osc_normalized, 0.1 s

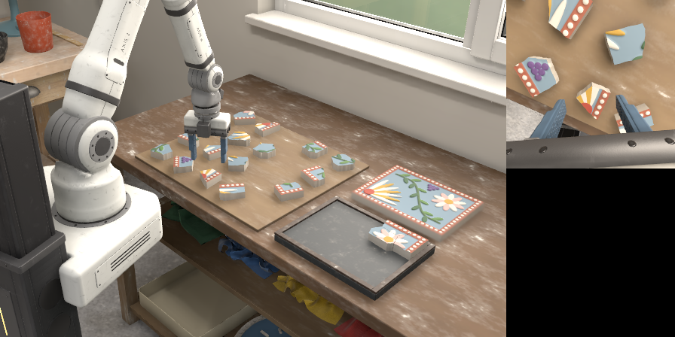R 453 -44 76, 0 -1 -100, 30 -96 1, 70. Base. Camera -743 -825 873, 76 41 -51, 48 -88 1

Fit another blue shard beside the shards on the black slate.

[0.017, 0.135, -0.018, 0.003, 0.005, 0.076, -0.26, 0.000, 0.000, 0.000]
